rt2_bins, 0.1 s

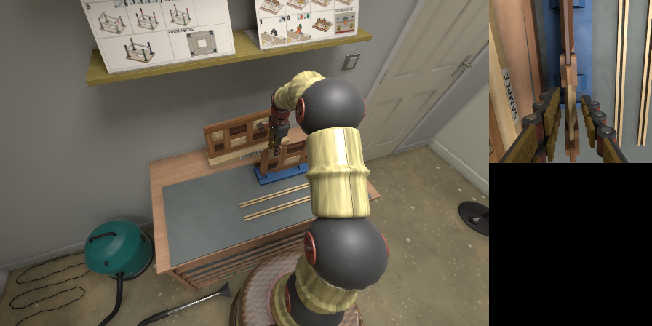R 600 -205 214, 0 -1 -100, -100 5 0, 27. Camera 49 161 947, 57 -22 -79, -36 -93 0

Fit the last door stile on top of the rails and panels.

0 127 127 140 128 128 128 202
